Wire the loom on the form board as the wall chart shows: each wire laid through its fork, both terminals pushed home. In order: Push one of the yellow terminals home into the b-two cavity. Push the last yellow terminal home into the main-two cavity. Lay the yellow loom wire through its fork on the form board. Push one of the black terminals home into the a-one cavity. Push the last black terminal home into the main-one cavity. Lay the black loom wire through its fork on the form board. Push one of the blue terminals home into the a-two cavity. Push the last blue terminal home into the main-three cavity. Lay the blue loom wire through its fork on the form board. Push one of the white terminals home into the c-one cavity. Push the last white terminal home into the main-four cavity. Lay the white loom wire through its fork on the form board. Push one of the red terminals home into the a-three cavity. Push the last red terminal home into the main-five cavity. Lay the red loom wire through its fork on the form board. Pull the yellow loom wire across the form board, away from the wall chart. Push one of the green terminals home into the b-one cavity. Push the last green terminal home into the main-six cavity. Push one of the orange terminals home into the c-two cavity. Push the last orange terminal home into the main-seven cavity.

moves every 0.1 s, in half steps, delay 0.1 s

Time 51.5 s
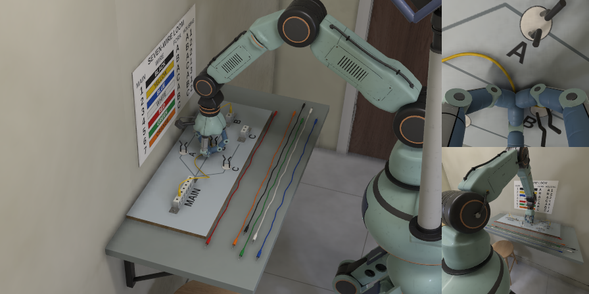C538 R493814643500600500533500595000t500493633i507504633m494504633e550691619

Rt500489500i510506500
hold
Ri503502500
hold
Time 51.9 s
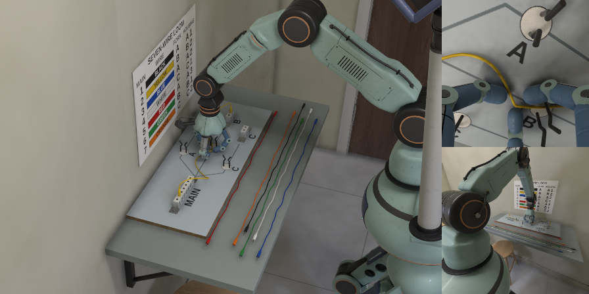C538 R493814643500600500533500595021t500481633i516509632m484509633e550691619

R500494500
R500462500
R500428500
R502408499500502500500
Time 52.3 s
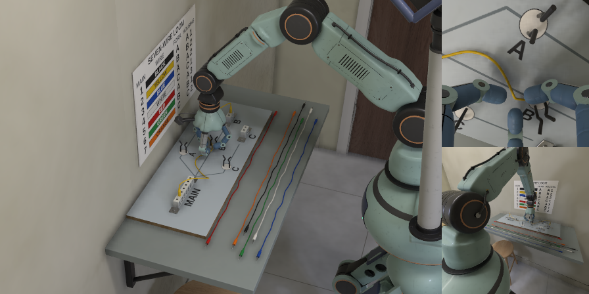C538 R493808643500600500533500595022t500481633i517510632m484509633e551689618

R501408497500508500500
R499422498500524500500
R499446498499542498500
R497470499499562498500
